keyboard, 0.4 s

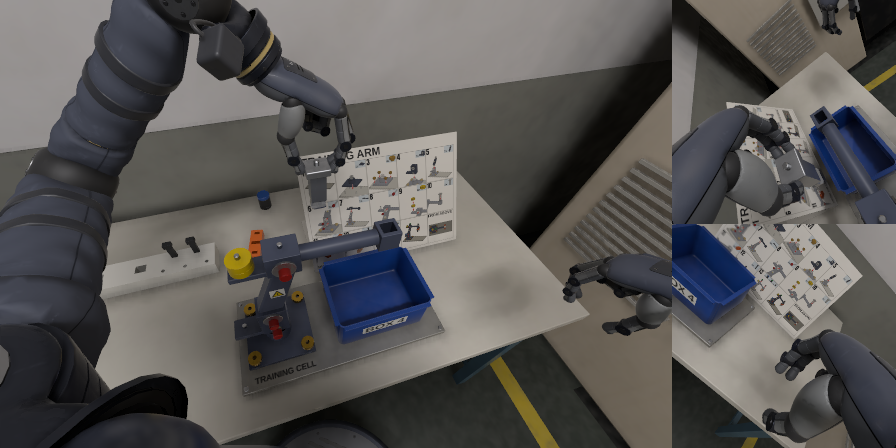R 390 407 188, 0 100 0, -43 0 90, 41, tips 15 18 124, 23 75 125, 6 75 126, -10 40 66, -21 39 60. L -26 240 327, -2 100 -1, -96 -2 -28, 30, tips 15 -23 124, 24 -68 126, 6 -68 125, -10 -43 56, -22 -42 50. Base. Head 19 48. Camera 650, 0 75 66, 100 0 0

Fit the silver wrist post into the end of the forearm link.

R> x1 L> d91 f4 s12 x15
